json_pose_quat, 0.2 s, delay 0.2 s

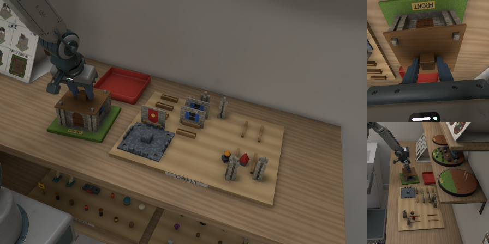R 516 74 102, 38 6 -92, -16 99 0, 35. Camera -165 -442 685, 75 22 -63, 35 -93 9
{"arm": {"position": [0.516, 0.074, 0.102], "rotation": [0.193, -0.079, 0.978, 0.016], "gripper": 0.035}}

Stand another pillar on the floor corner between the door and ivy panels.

{"arm": {"position": [0.516, 0.073, 0.124]}}
